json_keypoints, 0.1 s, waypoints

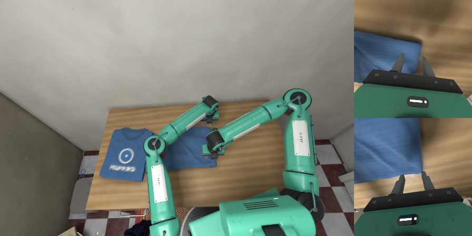R 415 -75 107, 0 0 -100, -31 -95 0, 46. L 618 -143 104, -1 -1 -100, -31 -95 1, 46. Base. Camera 130 149 1049, 53 -11 -84, -32 -94 -8
{"right": {"points": [414.6, -75.1, 226.7, 424.6, -43.2, 106.8, 404.4, -106.2, 106.6]}, "left": {"points": [618.2, -142.8, 224.5, 607.2, -174.8, 104.7, 627.9, -112.0, 104.2]}, "base": [0.0, 0.0, 0.000]}

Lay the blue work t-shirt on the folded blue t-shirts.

{"right": {"points": [410.3, -94.1, 219.2, 420.1, -62.4, 99.2, 399.8, -125.5, 99.2]}, "left": {"points": [611.4, -162.7, 218.3, 601.6, -193.9, 98.2, 622.3, -131.0, 98.4]}, "base": [0.1, 0.0, 0.000]}
